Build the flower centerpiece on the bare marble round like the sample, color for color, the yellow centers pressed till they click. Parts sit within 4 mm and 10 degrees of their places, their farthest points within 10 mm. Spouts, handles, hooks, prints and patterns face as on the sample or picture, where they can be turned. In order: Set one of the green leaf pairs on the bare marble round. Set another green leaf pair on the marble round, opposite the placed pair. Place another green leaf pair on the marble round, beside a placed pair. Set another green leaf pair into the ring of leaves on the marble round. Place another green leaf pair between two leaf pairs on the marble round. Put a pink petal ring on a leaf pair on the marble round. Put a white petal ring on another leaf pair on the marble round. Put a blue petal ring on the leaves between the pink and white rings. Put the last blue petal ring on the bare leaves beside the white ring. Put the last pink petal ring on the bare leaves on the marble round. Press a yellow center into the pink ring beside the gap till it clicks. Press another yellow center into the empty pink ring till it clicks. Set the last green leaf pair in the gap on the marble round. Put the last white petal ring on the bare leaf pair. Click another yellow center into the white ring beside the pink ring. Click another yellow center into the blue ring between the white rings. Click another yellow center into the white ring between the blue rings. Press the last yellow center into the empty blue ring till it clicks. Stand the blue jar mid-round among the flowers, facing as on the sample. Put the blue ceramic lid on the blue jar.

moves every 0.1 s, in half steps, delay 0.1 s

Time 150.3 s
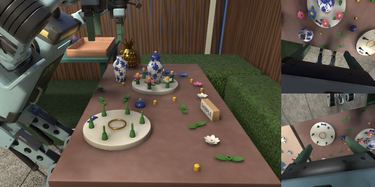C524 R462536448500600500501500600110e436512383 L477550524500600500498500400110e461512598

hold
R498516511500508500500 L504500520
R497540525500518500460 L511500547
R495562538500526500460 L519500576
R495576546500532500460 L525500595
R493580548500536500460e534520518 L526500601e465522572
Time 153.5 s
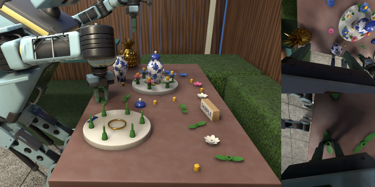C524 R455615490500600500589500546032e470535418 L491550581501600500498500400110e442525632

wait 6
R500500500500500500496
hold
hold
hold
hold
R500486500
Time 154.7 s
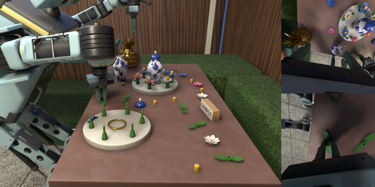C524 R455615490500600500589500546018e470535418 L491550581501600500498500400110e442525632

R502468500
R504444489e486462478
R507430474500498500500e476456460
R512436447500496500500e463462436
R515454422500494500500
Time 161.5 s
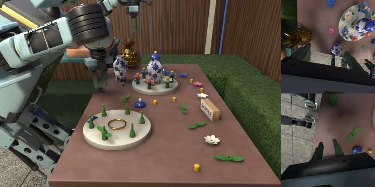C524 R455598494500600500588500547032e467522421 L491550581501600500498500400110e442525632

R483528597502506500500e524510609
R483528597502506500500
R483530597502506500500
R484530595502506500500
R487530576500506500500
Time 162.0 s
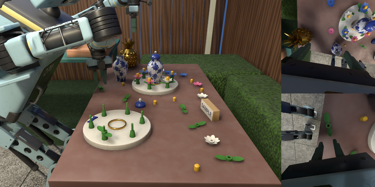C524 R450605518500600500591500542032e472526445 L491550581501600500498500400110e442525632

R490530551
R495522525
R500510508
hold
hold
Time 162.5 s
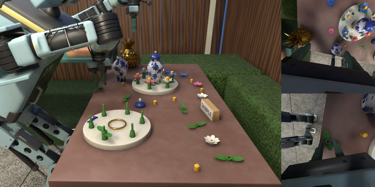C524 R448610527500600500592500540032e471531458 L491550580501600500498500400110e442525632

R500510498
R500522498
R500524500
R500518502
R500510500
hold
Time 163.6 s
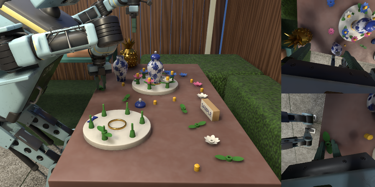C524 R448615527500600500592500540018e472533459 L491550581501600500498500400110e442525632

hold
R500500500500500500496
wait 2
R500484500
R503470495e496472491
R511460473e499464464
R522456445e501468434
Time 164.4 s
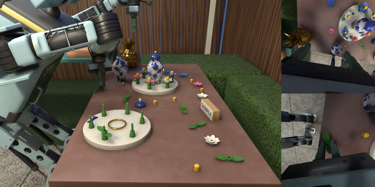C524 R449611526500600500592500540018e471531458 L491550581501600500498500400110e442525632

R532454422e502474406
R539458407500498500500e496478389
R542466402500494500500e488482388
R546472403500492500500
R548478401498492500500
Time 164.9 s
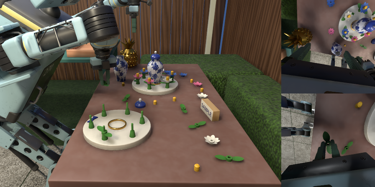C524 R459600504500600501590499543018e470524433 L491550581501600499498499400110e442525632

R550482400498492500500
R554484402498490500500
R554484404498488500500e459504408
R554484402500486500500e452502414
R554488402500484498500
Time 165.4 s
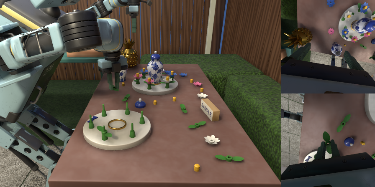C524 R473595478500600501586500551018e462525405 L491550581501600499498499400110e442525632

R554494400498482498500
R551500406498482500500
R542510424500486500500
R531516449500492500500
R516512476
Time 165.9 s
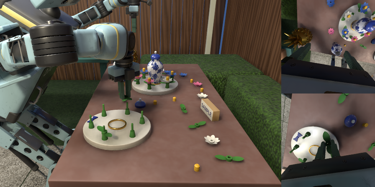C524 R485595454500600501578499563018e450530387 L491550580501600500498500400110e442525632

R505504493498498498500
R500500500
R500500502500500500500
hold
hold
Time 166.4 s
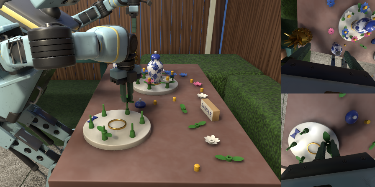C524 R487596453501600500577499564018e449531385 L491550581501600500498500400110e442525632

R500502500
R500504500
R500508500
R500510500
R500512500
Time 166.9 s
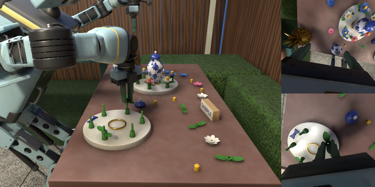C524 R487597453500600501577499564018e450532385 L491550581501600500498500400110e442525632

R498512500
R500512500e500498500
R500510500
R500510500
R500512500
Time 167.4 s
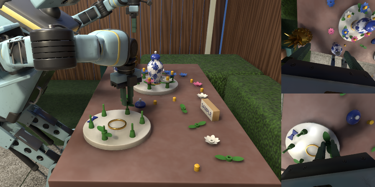C524 R487600453501600501577499564018e450532386 L491550581501600500498500400110e442525632

R500512500
R500512500
R500512500
R500512500
R500510500
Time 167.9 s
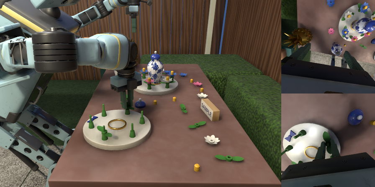C524 R487603453500600501577499564018e450534386 L491550581501600500498500400110e442525632

R500506500
hold
hold
R500502500500500500510
R500502500500500500509
hold
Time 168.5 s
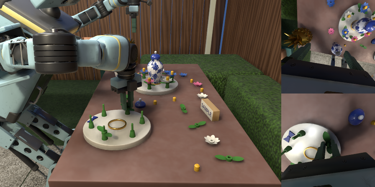C524 R487605453500600501577499564027e451534386 L491550581501600500498500400110e442525632

hold
R500486500
R500460500
R500450508500504500500
R497462525500512500500
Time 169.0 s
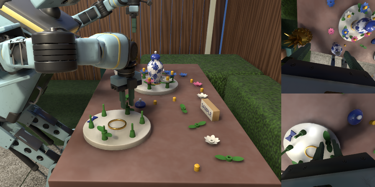C524 R487601453501600501577499564027e450533385 L491550581501600500498500400110e442525632

R498484541500522500505e520480527
R496502552500530500500e531486541
R497512556500534500500e533492542
R495518558500536500500e533496544
R495518556500536500500
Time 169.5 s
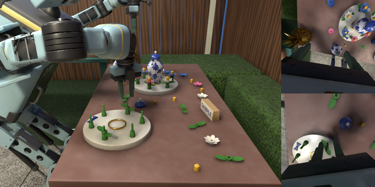C524 R486597463500600500589499546032e456529393 L491550581501600500498500400110e442525632

R495518556500536500500
R495516556502536500500
R495516558502536500500
R495516558500536500500
R495518558500536500500e523496557
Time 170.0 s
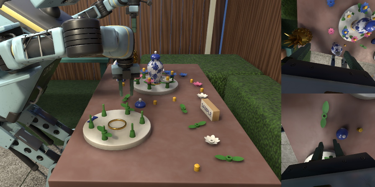C524 R484602479500600501599500514032e464529406 L491550581501600500498500400110e442525632

R495518556500536500500
R495516556500536500500
R496520552502534498500
R496526542502526498500
R497524525500516500500
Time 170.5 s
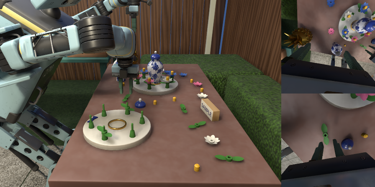C524 R483607494500600500598500480032e470530421 L491550581501600500498500400110e442526632

R498514513
hold
hold
R500510498
R500520498
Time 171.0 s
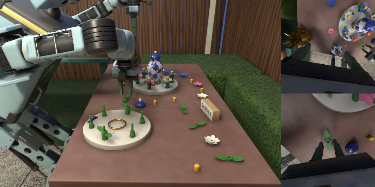C524 R482610497500600500596500473032e471532425 L491550581501600500498500400110e442526632

R500524500
R500518500
R500510500
hold
hold
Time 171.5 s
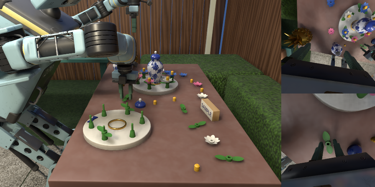C524 R482615497500600500596500473032e472535425 L491550581501600500498500400110e442526632

R500500500500500500483
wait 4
R500500500500500500496
hold
hold
R500486500
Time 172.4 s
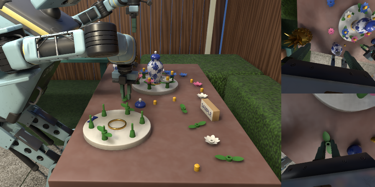C524 R482615497500600500596500473018e472535425 L491550581501600500498500400110e442526632

R502466498
R506442487
R509426472500502500500e481456467
R517432444500504500500
R524446418500506500500
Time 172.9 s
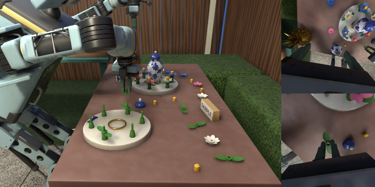C524 R483604494501600500596500473018e469529421 L491550581501600499498500400110e442526632

R527462401
R531468398500504502500
R530476396500504500500e457498425
R530484396500504500500e456500431
R530490396498504500500e457506437
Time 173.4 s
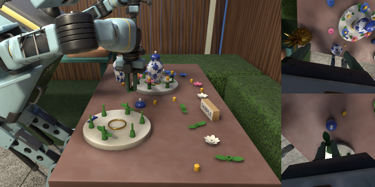C524 R491593469501600501595500469018e459526400 L491550581501600499498500400110e442525632

R532494394498506500500e458512443
R530504396e459518447
R529510400500504500500e462518454
R522520424
R513524453
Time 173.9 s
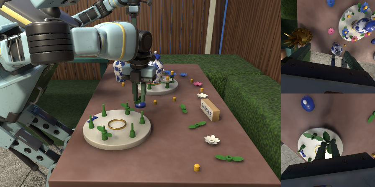C524 R499593441500600501594500465018e448529384 L491550581501600499498500400110e442525632

R506518478
hold
hold
R500500500500502500500
hold
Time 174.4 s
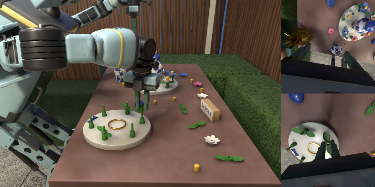C524 R501596435500600501594500465018e446531382 L491550581501600500498500400110e442525632

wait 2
R500502502
R500504502
R500508500
R500510500
R500512500
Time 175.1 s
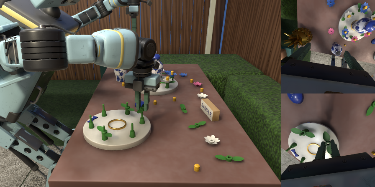C524 R501597435500600501593500464018e446532382 L491550581501600500498500400110e442525632

R500512500
R500512500
R500512500
R500512500
R500512500
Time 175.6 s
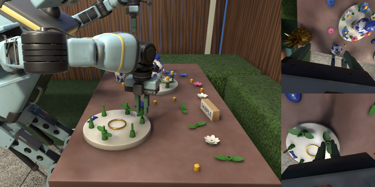C524 R501600435500600501593500464018e446533382 L491550581501600500498500400110e442525632

R500510500
R500510500
R500512500
R500512500
R500510500
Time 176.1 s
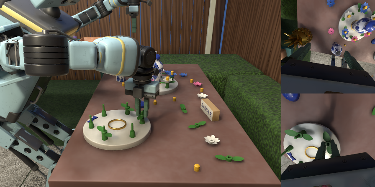C524 R501603435500600501593500464018e447534382 L491550581501600500498500400110e442525632

R500506500
hold
hold
R500502500500500500510
R500502500500500500509
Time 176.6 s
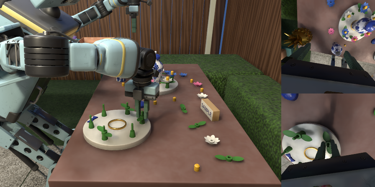C524 R501604435501600501593500464021e447535382 L491550581501600500498500400110e442525632

hold
hold
R500484500
R500458500
R500436500e495470503
R500422500e490462502
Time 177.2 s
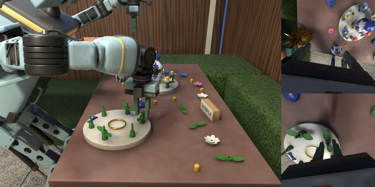C524 R501601435501600501593500464027e446534382 L491550581501600500498500400110e442525632

R500414500
R500408500
R500410500
R500408500
R500410502e497460515
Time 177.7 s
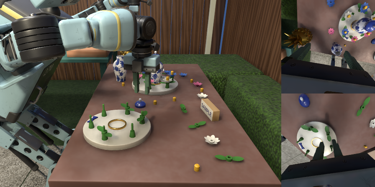C524 R501578435501600501593500464027e444525382 L491550581501600500498500400110e442525632

R500412502
R500424500
R500442500
R500466500
R502486500
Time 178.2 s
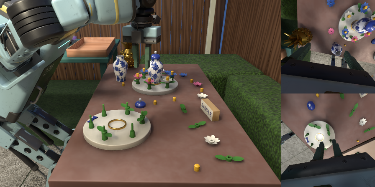C524 R501556435501600501593500464027e443516386 L491550581501600500498500400110e442525632

hold
hold
hold
R500496500 L500496500
R498484500e510510498 L500484500e511508496
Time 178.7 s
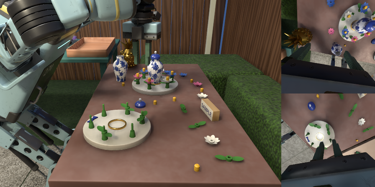C524 R501555435501600501593500464027e443516386 L491550581501600500498500400110e442525632

R498466500e516512497 L498466500e517506495
R500454500e516502499 L500456500e511482494
R500446500500500498500e515492505 L500446500e503458493
R500446500e514486507 L500444500e499452494
R500452500e510480508 L500450500e497454496
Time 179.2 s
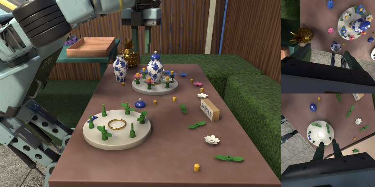C524 R501543435502600501593499464027e446516386 L491539581501600499498499400110e444522630

R500456500e507478507 L500456500e495456497
R500460502e507478507 L500460500e495460497
R500462502e505478507 L500462500e496462499
R500464500e505480507 L500464500e496460499
R500472500498500502500e505482507 L502472500e494462499
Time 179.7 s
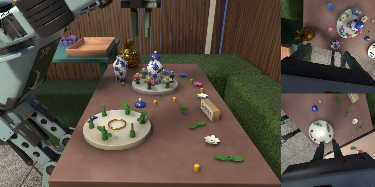C524 R501531435502600501593498464027e448510388 L491527581501600500498500400110e443510629

R502488500e505490505 L502486500e496476501
L502500500
hold
R500502500
hold
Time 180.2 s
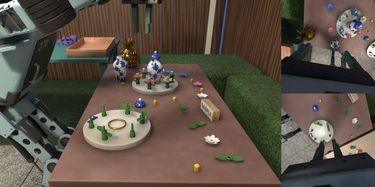C524 R501529435500600500593500464027e449508389 L492525580500600500498500400110e443505629

hold
B501498498
B505494493
B511487485
B517480477
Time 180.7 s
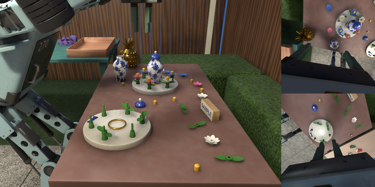C524 R501529431501600500593499462027e449508385 L495524576501600499496499400110e447505625

B522474470
B525470465
R499500498 B527467461
B529464459
B529464459
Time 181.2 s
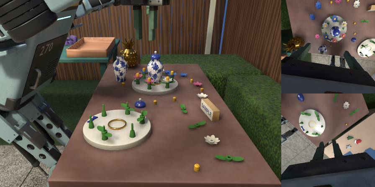C524 R503529401501600500588499452027e446508365 L514524546501600499484499401110e469505604

B527466460
B525469464
B521474469
R498496505500500500500 B517479475
R499498503 B512486482
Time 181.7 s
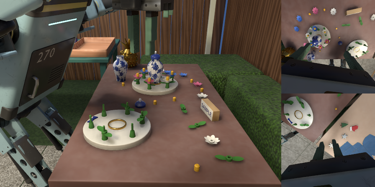C524 R501529366501600500580499440027e439508338 L531524508500600500471500404110e495505571

B507492491
hold
L498500505
hold
hold
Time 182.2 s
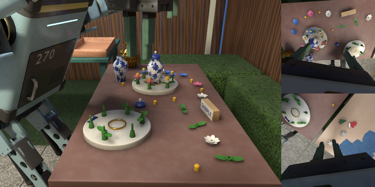C524 R500529360501600500579499439027e436508331 L533524502501600499469500405110e501505563

hold
E501499
E510495
E522488
E526486
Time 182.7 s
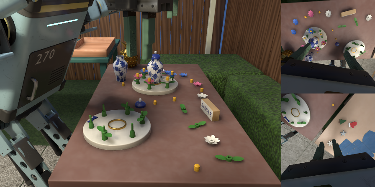C524 R500529360501600500579499439027e436508331 L533524502501600499469500405110e501505563

hold
hold
hold
hold
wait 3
R486516482e474496485 L507526480500492500500e500492496
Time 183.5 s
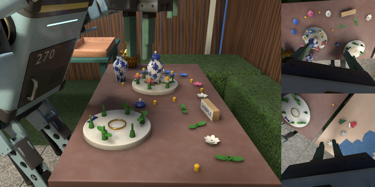C524 R500529360501600500579499438027e436508331 L533524502501600499469500405110e501505563

R469534463e447494472 L513552458500486500460e506490484
R456546447e429496464 L516570439500480500460e510488476
R452554442e427510465 L517578432500478500460e518496464
R450554443 L519582431500476500460
R454554446 L519586431500476500460
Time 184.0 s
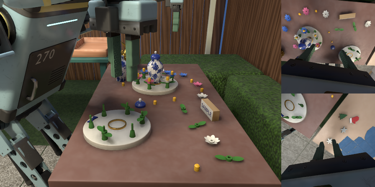C524 R490540349501600500579499438027e419510323 L537540489500600500485500401067e505504555

R464542454 L521586431499476498472
R474530468 L521584431499476498500
R484514483 L519584431499476498500
L519584431498476501500
R500500500 L519584431498476501500
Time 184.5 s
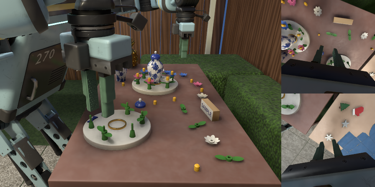C524 R483548340501600500579499438027e411514320 L542561472500600500505500400031e511511542

L519586431499476498500
L519584431499476498500
L519584431499476498500
L519582431499476498500
L519584431500476500500e494544414
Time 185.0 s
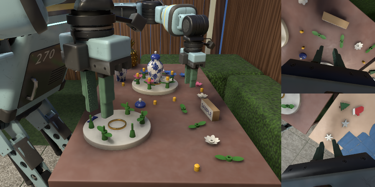C524 R483548340501600500579499438027e411514320 L547584453500600499528499404031e514523523

L520584433500476500500e488544410
L519580436499478498500e480546411
L514568451499484498500e477540429
L509550470499490498500
L505528487
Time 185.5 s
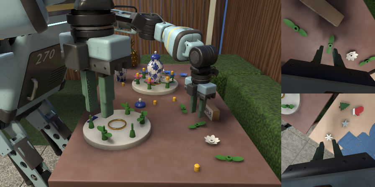C524 R483548340501600500579499438027e411514320 L552605436500600499547499412031e510535500

hold
hold
hold
hold
hold
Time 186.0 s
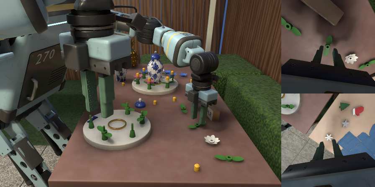C524 R483548340501600500579499438027e411514320 L553609434500600499548499413031e509538496

hold
L501500502
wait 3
L500514500500498500500
L500526500
L498528501
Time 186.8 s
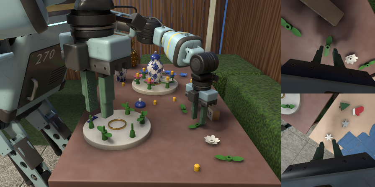C524 R483548340501600500579499438027e411514320 L553610435500600499549499413031e509538496

L498522501
L500514500
hold
hold
L500500500498500501484
